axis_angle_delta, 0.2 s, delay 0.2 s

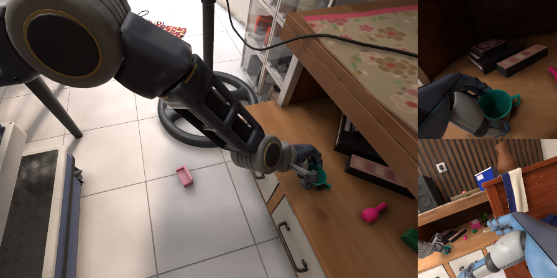R 526 -324 450, 56 77 -29, 82 -55 13, 81, tips 13 -10 103, 18 89 104, 3 90 105, -11 90 102. L 932 -24 253, 41 -42 -81, -76 -64 -6, 51, tips 12 -5 104, 18 -71 106, 3 -68 105, -10 -63 102. Camera 621 -202 748, 16 57 -81, 96 -27 0

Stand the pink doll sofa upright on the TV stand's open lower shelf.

right position: 0.0 0.0 0.0
left position: 0.0 0.0 0.0; gripper: 6.6; thumb: 0.0 0.5 0.0; index: 0.0 -0.7 0.0; middle: 0.0 -1.0 0.0; ring: 0.0 -1.5 0.0
